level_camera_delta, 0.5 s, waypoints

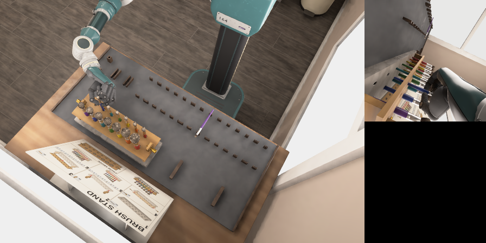R -241 943 434, -17 28 -95, 98 -2 -18, 0, tips 17 34 106, 19 54 108, 7 44 69, -10 41 61, -22 40 55. Base. Camera 1083, 5 92 38, 100 -6 0

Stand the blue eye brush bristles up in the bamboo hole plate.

R500524500500500500500t500501499i500497498m500500500r500499500l501500501 B500500500
